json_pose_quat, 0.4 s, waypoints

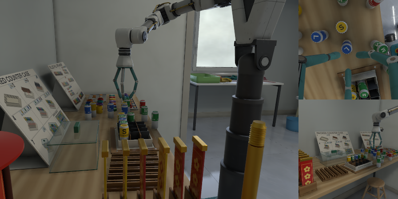R 470 -313 129, 0 1 -100, -66 75 1, 41, tips 0 -27 199, 23 13 199, -23 13 199. Base. Camera 619 742 349, -25 -95 -21, -97 25 2
{"arm": {"position": [0.470, -0.313, 0.129], "rotation": [0.000, -0.352, 0.936, 0.004], "gripper": 0.041, "thumb": [0.000, -0.027, 0.199], "index": [0.023, 0.013, 0.199], "middle": [-0.023, 0.013, 0.199]}, "base": [0.000, 0.000, 0.000]}

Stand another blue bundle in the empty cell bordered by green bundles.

{"arm": {"position": [0.470, -0.328, 0.072], "rotation": [0.001, -0.352, 0.936, 0.000], "gripper": 0.040}}
